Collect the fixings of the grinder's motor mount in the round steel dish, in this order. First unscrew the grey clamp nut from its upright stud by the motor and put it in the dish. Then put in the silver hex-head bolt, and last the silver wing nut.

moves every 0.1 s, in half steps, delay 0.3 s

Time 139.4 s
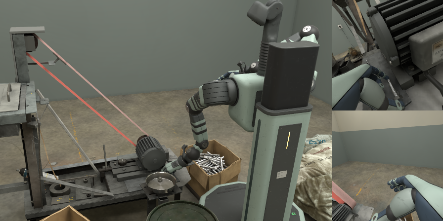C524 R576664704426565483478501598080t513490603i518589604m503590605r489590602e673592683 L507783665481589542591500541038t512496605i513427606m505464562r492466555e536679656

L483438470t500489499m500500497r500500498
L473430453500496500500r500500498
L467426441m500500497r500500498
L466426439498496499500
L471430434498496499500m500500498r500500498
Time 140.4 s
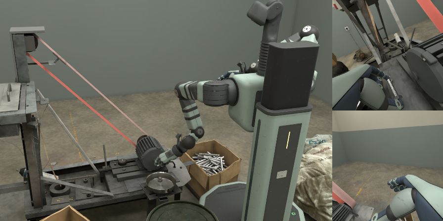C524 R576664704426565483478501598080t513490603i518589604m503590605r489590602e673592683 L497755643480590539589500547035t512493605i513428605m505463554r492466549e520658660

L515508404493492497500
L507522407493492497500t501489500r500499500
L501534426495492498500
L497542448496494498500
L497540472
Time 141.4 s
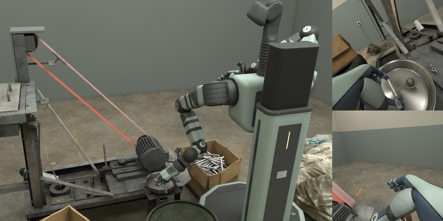C524 R576664704426565483478501598080t513490603i518589604m503590605r489590602e673592682 L500761609480594529583500556035t512494605i513429605m505462553r492464547e523677653

Lt501491500i500508500
Lt500497500i500503500
Lt500501500i500499500
hold
L501496498500498500500t500501500i500499500
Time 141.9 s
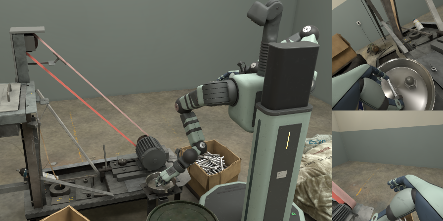C524 R576664704426565483478501598080t513490603i518589604m503590605r489590602e673592682 L500762609480594529583500556036t512494605i513429605m505462553r492464547e523677653

L501476498t500501500i500499500
L500454500500502500500t500503500i500497500
L500446500t500506500i500493500m500501503r500501503
L500452500m500500505r500501504e511476518
L500472500m500500506r500501505e511484514
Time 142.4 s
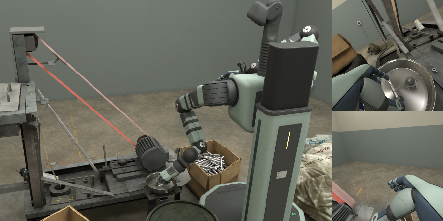C524 R576664704426565483478501598080t513490603i518589604m503590605r489590602e673592682 L500760609480594529583500556038t512495605i513427605m505462553r492464547e523676654

L501490498m500500505r500501505e506494507
L501498498m500500504e501498503
Lm500501503r500500503e499498502
hold
hold
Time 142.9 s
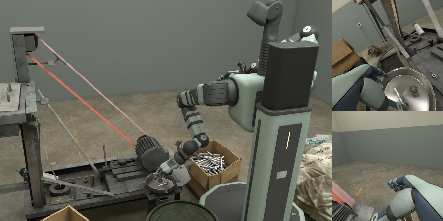C524 R576664704426565483478501598080t513490603i518589604m503590605r489590602e673592683 L500750609480594529583500555047t512501605i513420605m505463559r492466552e524671657

Lm500500501
Le527500512
Le558500522
Le571500523
Le571502517
L500500500e573504513
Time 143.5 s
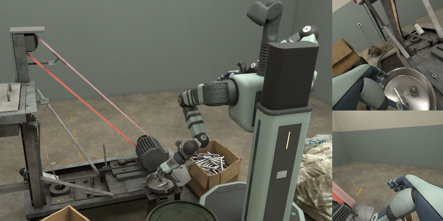C524 R576664704426565483478501598080t513490603i518589604m503590605r489590602e673592683 L500751609480594529583500555047t512502605i513420605m505464562r492466555e527671658

Le575506508
Lt500501500i500501500e573506502
L493496515499512497500t500497500i500505500e565506497
L483492534496530498500t500493500i500508500e538504498
L472490547496546498500t500490500i500510500e510506498
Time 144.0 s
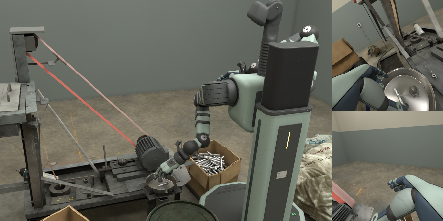C524 R576664704426565483478501598080t513490603i518589604m503590605r489590602e673592683 L500750609480594529583500555047t512502605i513420605m505464562r492466555e546673661

L465492552496552498500t500490500i500511500e490510493
L464498552499554497500t500491500i500511500e485518489
L464502550501554498500t500491500i500505500e482526485
L463506549503556499500t500492500i500505500
L462508546503556499500t500501500i500504500
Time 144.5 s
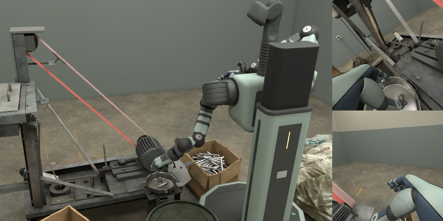C524 R576664704426565483478501598080t513490603i518589604m503590605r489590602e673592683 L494749619492595531597500525031t512492605i513432605m505464562r492466555e554675660

L462510544504554500500t500502500i500501500
L462514544505554498500t500499500i500501500
L461518542505554498500i500502500
L464522541508554497500t501493499i501507499m500500499r500500499
L465528535507554499500t500497500i500501500m500499500r500501500
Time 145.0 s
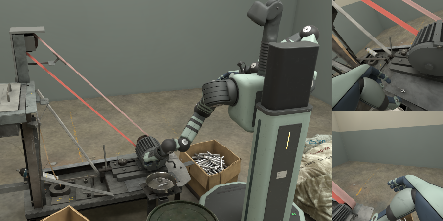C524 R576664704426565483478501598080t513490603i518589604m503590605r489590602e673592683 L484751632510594533597499475024t512487605i513438605m505464562r492466555e547683655

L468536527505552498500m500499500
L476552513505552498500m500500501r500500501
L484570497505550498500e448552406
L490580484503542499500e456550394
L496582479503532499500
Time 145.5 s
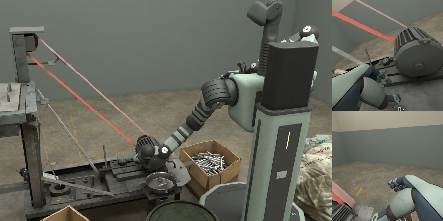C524 R576664704426565483478501598080t513490603i518589604m503590605r489590602e673592683 L476759641528592529573499431018t513482605i513440605m505463562r492467555e537694643

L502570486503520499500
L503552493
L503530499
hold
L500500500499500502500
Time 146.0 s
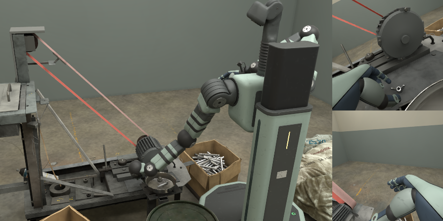C524 R576664704426565483478501598080t513490603i518589604m503590605r489590602e673592683 L474779638537590521549500413018t512483605i513440605m505463563r492466556e526705619

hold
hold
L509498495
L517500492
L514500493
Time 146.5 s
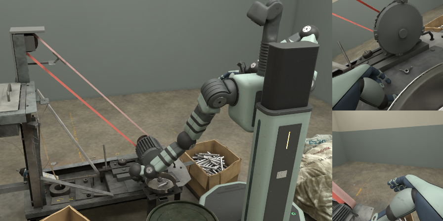C524 R576664704426565483478501598080t513490603i518589604m503590605r489590602e673592683 L474782637537591520549500413018t512483605i513440605m505463563r492466556e526705616

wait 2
Lt501501500
Lt501497500i500502500
L501502498t501494500i500505500
L500504500
L500508500t501495500i500505500
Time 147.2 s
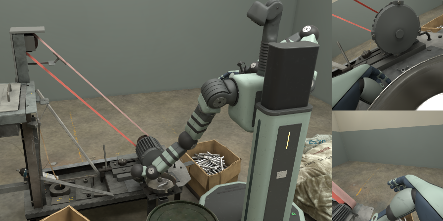C524 R576664704426565483478501598080t513490603i518589604m503590605r489590602e673592683 L476782636537591520549500413016t512481605i513440605m505463563r492466556e527706617

L500512500t500495500i500505500
L501510498t500495500i500505500
Lt498495500i500505500
L502506501500498500500t498494500i501506500
Lt498493499i501506500
